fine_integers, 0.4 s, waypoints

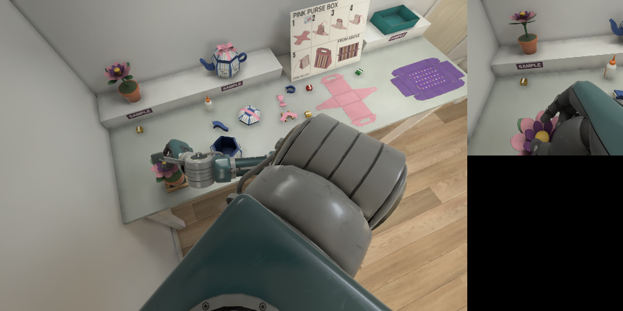R 441 -109 183, 46 48 -75, 70 -72 -4, 14, tips 15 27 124, 15 67 126, 6 45 70, -10 40 64, -22 39 58. Base. Head -50 65. Camera 90 -50 804, 27 -32 -91, -76 -65 0
44138,-10918,18331,-24989,-9913,-9236,1384,1531,2682,12440,1492,6676,12578,634,4458,7015,-955,4032,6431,-2156,3922,5771,0,0,0,-8697,11336

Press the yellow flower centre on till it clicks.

44143,-10925,18571,-24984,-9923,-9226,735,1531,3182,12440,1592,5975,12578,638,4337,7429,-956,4032,6502,-2156,3925,5935,4,1,3,-8691,11333
